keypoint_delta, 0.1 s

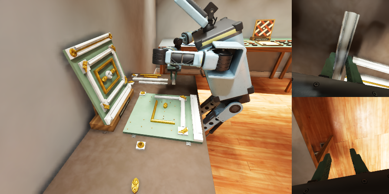R 305 525 1490, -1 100 0, 18 0 98, 44. L 216 543 1126, -1 100 1, -99 -1 13, 25. Base. Camera 623, -3 54 84, 100 5 0

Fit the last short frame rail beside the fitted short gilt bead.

R500500500 L483492448512500491492500504 B500500500
